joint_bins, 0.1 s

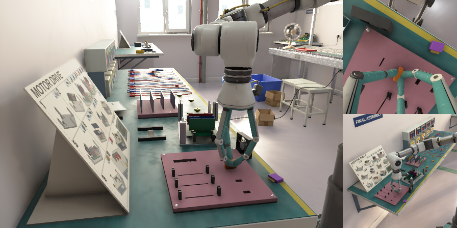R joints 68 11 -79 71 -113 88 156, 542 76 34, 0 0 -100, 14 99 1, 2, tips 0 -10 198, 3 5 198, -4 5 197. Torso joints 421. Base. Camera 852 605 361, -27 -91 -32, -96 29 -1

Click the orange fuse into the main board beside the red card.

130 130 129 132 130 131 130 74 128 127 129 128 128 128 128 127 128 128 128 128 128
